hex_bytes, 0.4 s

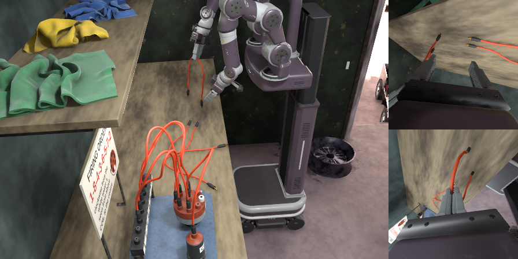R -34 717 1630, -31 92 -23, 73 39 56, 6. L 36 823 1437, -42 77 48, -47 27 -84, 80. Base. Camera 1831, -3 58 81, 100 6 0

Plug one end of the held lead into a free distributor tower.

7F883388E800800800FF38F55DA9BC76282B99A268800800800
